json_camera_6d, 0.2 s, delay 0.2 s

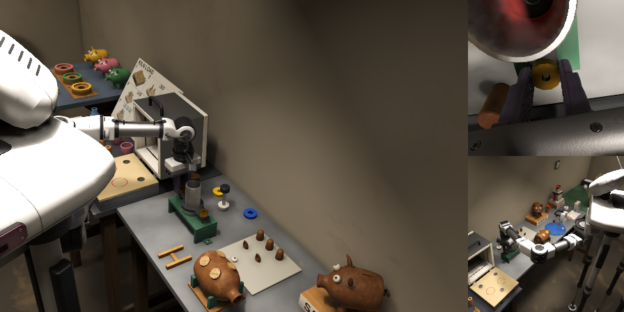R -174 107 1513, -9 84 53, -79 27 -55, 27. Base. Camera 1012, 8 -84 -53
{"arm": {"position": [-0.174, 0.107, 1.513], "rotation": [0.608, 0.469, -0.641, -0.789, 0.265, -0.555], "gripper": 0.027}, "base": [0.000, 0.000, 0.000]}

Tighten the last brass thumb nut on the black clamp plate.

{"arm": {"position": [-0.174, 0.107, 1.513], "rotation": [0.405, 0.514, -0.756, -0.910, 0.145, -0.389], "gripper": 0.000}, "base": [0.000, 0.000, 0.000]}
